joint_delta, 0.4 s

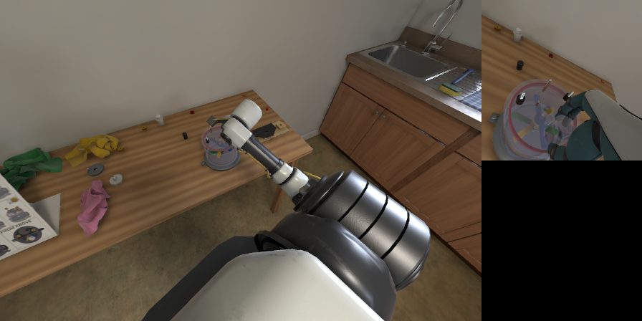R joints 6 32 115 17 -83 40, 464 -378 150, 6 10 -99, 90 -44 1, 33, tips 16 23 124, 24 71 125, 7 70 125, -10 43 56, -22 42 51. Torso joints 456. Base. Head -43 53. Camera 45 -56 690, 44 -41 -80, -68 -73 0

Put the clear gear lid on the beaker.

R490491491488520495485t503525493i498486496m499487495r500500500l500500500 B500500500 E501500
